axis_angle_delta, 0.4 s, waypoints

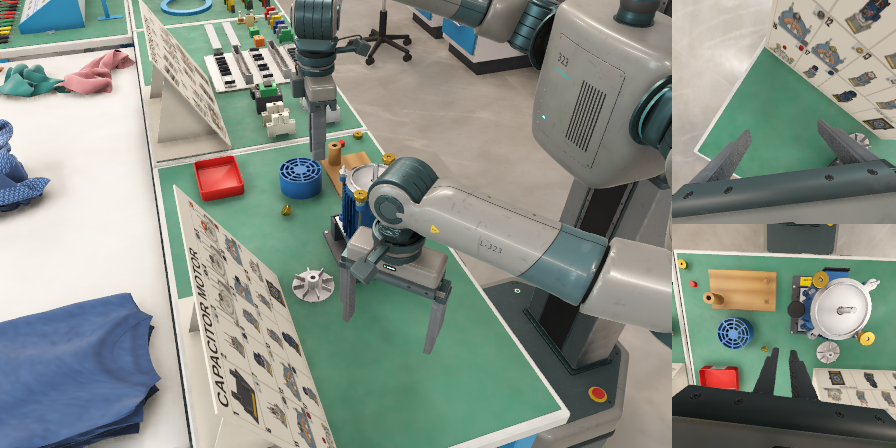R 623 -97 1024, 1 0 -100, 11 99 0, 20. L 631 292 949, 1 0 -100, 71 -71 1, 122. Base. Camera 878 769 1621, -24 -71 -66, -95 32 0

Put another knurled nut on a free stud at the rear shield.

right position: 0.2 -0.1 -0.3; rotation: 0.06 0.46 0.88 1.9
left position: 0.0 0.0 0.0
base: 0.0 0.0 0.0
